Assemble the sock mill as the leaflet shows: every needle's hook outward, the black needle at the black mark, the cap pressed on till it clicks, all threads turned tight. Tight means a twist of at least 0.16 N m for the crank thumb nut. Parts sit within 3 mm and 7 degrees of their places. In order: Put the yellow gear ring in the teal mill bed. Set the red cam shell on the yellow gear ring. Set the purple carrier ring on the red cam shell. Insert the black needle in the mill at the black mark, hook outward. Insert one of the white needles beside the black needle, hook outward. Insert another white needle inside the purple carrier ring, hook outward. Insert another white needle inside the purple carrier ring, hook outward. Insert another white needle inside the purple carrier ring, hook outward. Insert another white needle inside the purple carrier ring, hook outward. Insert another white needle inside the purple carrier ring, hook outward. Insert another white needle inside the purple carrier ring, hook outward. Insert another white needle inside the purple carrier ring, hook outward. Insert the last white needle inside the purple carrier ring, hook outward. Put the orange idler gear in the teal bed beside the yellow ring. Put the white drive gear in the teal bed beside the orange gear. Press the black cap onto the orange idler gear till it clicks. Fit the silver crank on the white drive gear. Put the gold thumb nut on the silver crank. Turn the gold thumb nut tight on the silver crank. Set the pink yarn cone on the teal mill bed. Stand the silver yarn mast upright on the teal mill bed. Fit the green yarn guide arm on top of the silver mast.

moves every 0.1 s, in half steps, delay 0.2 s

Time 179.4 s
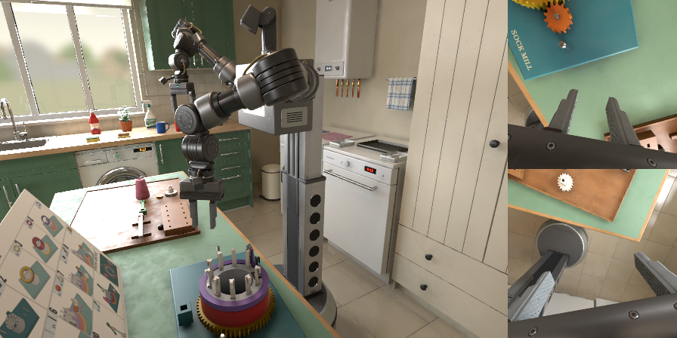C517 R416528586500600500418500557110e413436645 L458588433496599489402498521039e510493417

L434498624501564506500
L434498622500562508500
L435498620500562508500
L435496618498562508500e414498560
L435496620498562510500e414496568
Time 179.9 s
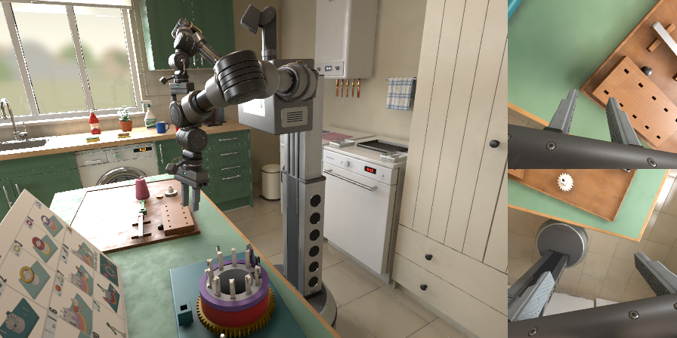C517 R417528586500600500418500557110e413436645 L442588463487599495428494569039e488492427

L435496620495562511500e419498571
L435496620495562511500e425502575
L435496620495562513500e427502581
L435500618493560513500
L438508617490558514500
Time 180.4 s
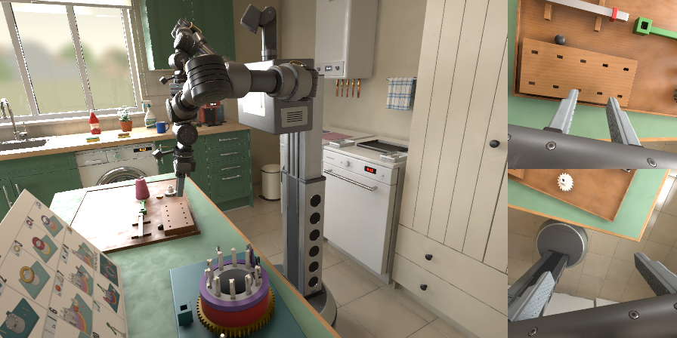C517 R417528586500600500418500557110e413436645 L425587493479598501474493596039e467492444

L445520602491550512500
L460536575494538509500
L476538542497522505500
L490524516499510504500
hold
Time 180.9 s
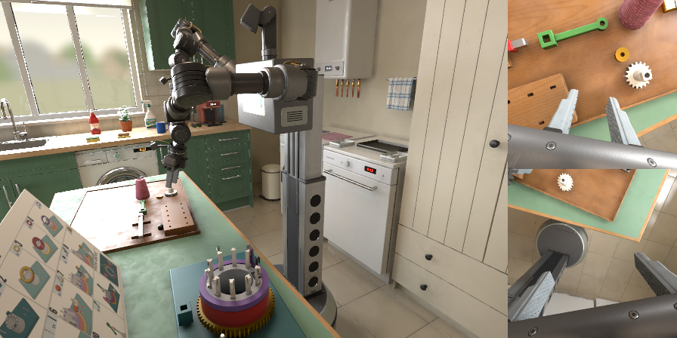C517 R417528586500600500418500557110e413436645 L411591519471596506520500598039e453496465

hold
hold
B500500499
B500500490
B500500473
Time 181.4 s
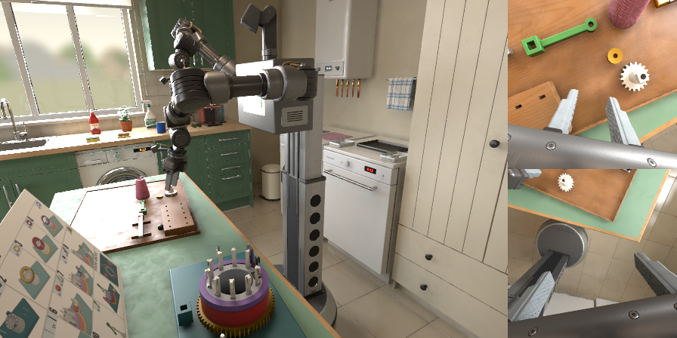C517 R417528585500600500417500556110e413436645 L410594522470595507525500597039e452498467

L500500502 B500500456
R501500506 L501500506500500500500 B500500448
B500500452
B500500466
hold
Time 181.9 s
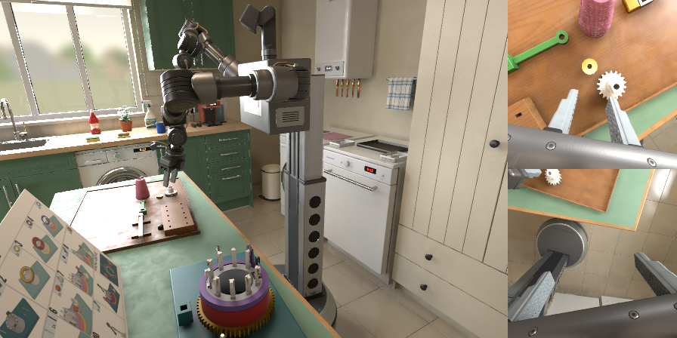C517 R419528597500600500424500565110e421436657 L405594535471595511535500594039e440499475

R500498490 L500500490
hold
hold
hold
hold
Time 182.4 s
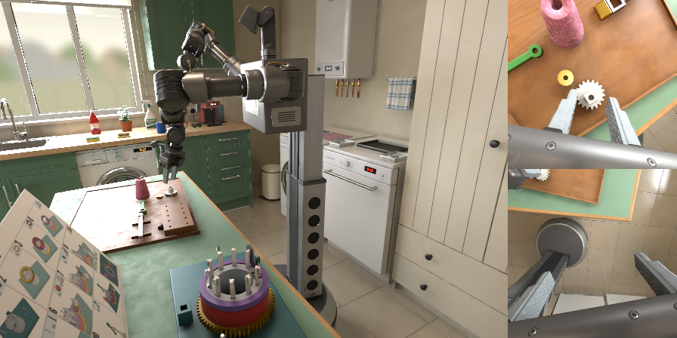C517 R420528604500600500428500570110e427436663 L403594542472595513541500591039e435499481

R501500502
hold
hold
hold
hold
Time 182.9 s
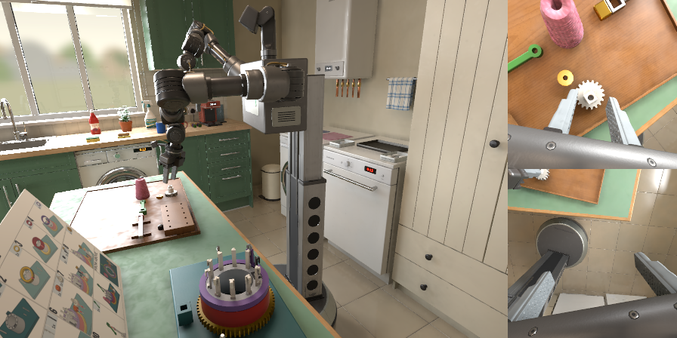C517 R420528604500600500428500570110e426436663 L403594542472595512541500591039e435499480

L500522502
L500546502500502500500
L500558502
L500552500500502500461
L502532500
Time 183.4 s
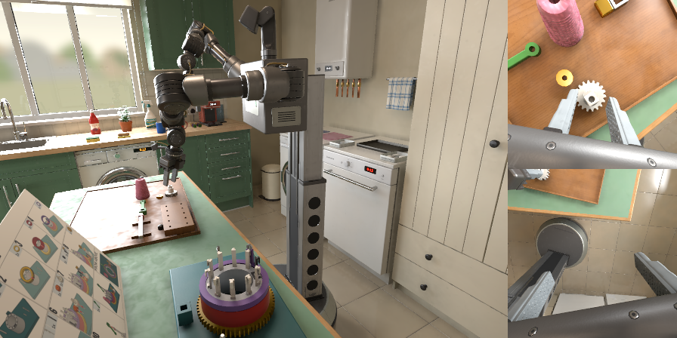C517 R420528604500600500428500570110e426436663 L403598542472595512541500591039e435502481

L502512500
hold
hold
hold
hold
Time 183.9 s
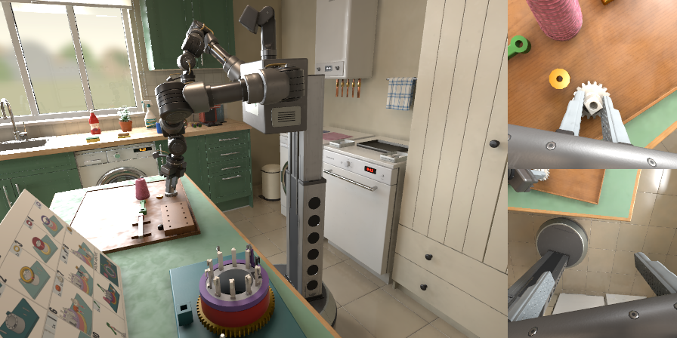C517 R420528604500600500428500570110e426436663 L403605542472595513542500591023e435508482

hold
hold
L503470497500496500500
L508444485501490496500
L523440454504470491500
Re500500498 L543456422508448483500e523464429
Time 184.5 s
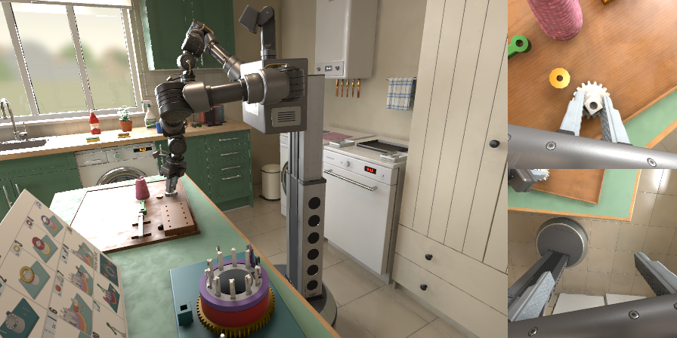C517 R420528604500600500428500570110e426436663 L403604542472595513541500591023e435506481

L553470399511436480500e533474413
L556480394511430480500
L556486394509428480500
L558488394507428481500
L557488396505430481500
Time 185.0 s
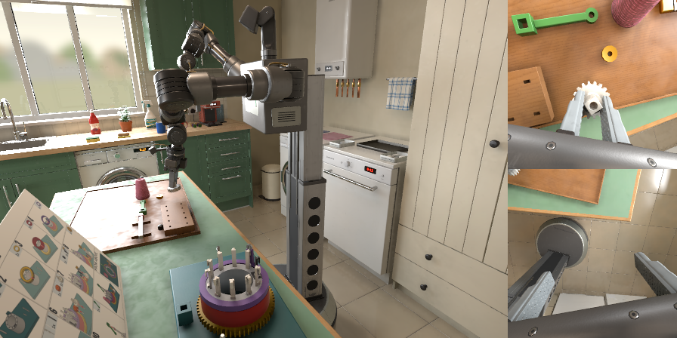C517 R420528604500600500428500570110e427436663 L412593524479597509500491600023e441498465

Re500500502 L557488396502428482500e555484425
L555486396502426482500e557480431
L556488394500428484500
L555488396498428483500
L558488394495428485500
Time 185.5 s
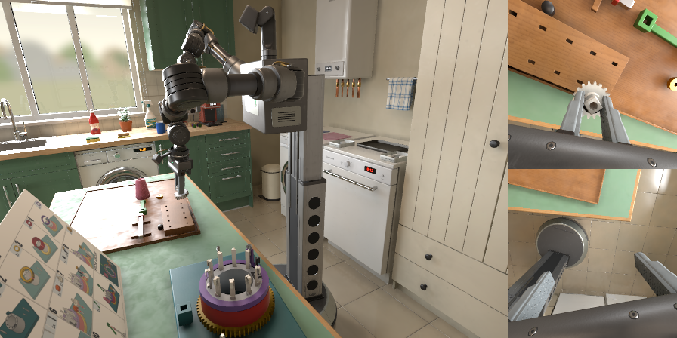C517 R420528604500600500428500570110e426436663 L426589498490599504440491579023e454495444

L555486396495428486500
L557486396493428488500e569474451
L557486396491428488500e565464458
L555486396491428488500e566472462
L555486398488428489500e568486463
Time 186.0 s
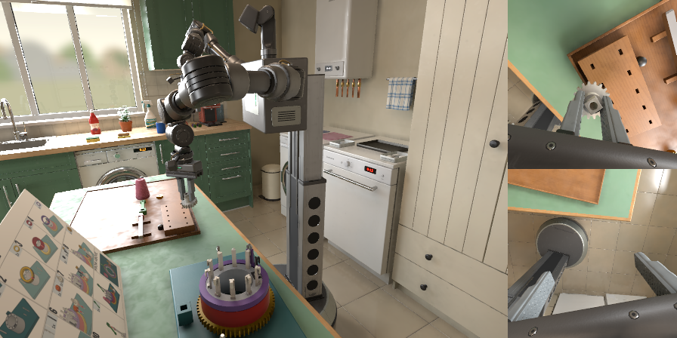C517 R420528604500600500428500570110e426436663 L440586472502600498404502529023e472492429

L555486396486428490500e565484470
L555486396483428492500e562478473
L555484396483430492500e558480479
L555486398481430492500
L555488398480430491500
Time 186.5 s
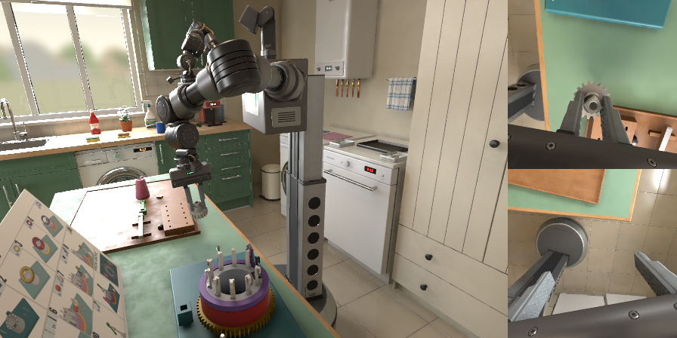C517 R420528604500600500428500570110e427436663 L454583445513599493406510466023e489487420

L555490396479430493500e544490488
L554498402479434495500e537492490
L541514421480448497500e522504493
L529526445484464496500
L515522473490482498500
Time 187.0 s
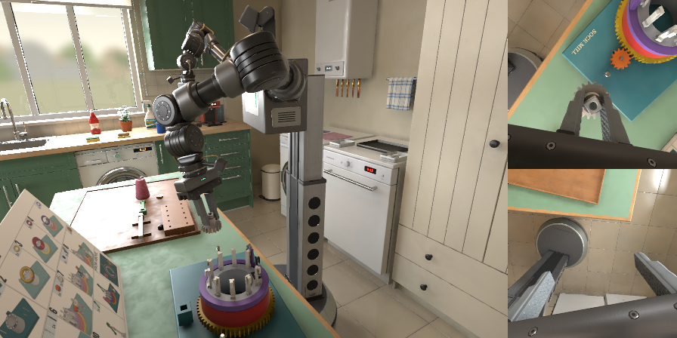C517 R420528604500600500428500570110e427436663 L468581420525596489444505418023e502485416

hold
hold
hold
L500500500
hold
